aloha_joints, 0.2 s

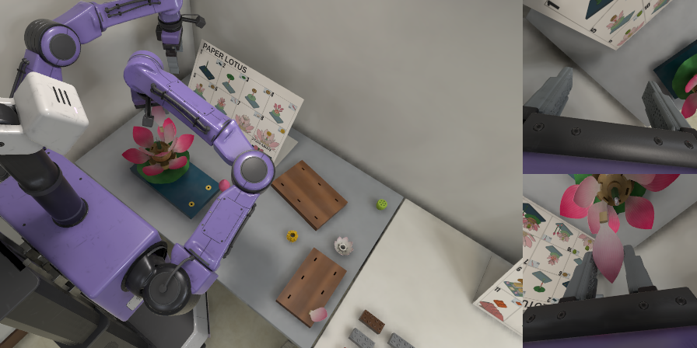R joints 105 3 104 91 -51 -109 76, 408 142 294, 21 24 -95, -77 64 -1, 37. L joints 136 11 12 60 11 -93 159, 620 276 258, 0 0 -100, -80 -59 0, 94. Torso joints 647. Base. Camera -4 -458 1085, 46 26 -85, 59 -80 7
[2.381, 0.193, 0.210, 1.054, 0.198, -1.630, 2.780, 1.00, 1.839, 0.051, 1.807, 1.596, -0.893, -1.910, 1.320, 0.40, 0.647, 0.000, 0.000, 0.000]

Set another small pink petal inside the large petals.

[2.381, 0.192, 0.210, 1.053, 0.200, -1.633, 2.782, 1.00, 1.674, -0.035, 1.775, 1.569, -1.100, -1.803, 1.161, 0.39, 0.646, 0.000, 0.000, 0.000]
